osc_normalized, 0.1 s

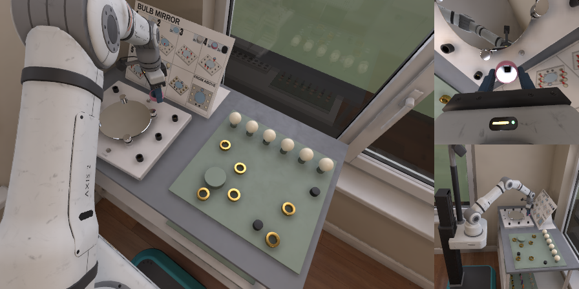R 607 379 90, 1 0 -100, 44 90 0, 49. Base. Camera 205 -106 671, 50 26 -82, 56 -82 8

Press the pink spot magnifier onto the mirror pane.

[-0.008, 0.082, -0.033, 0.000, 0.000, 0.000, 0.28, 0.000, 0.000, 0.000]
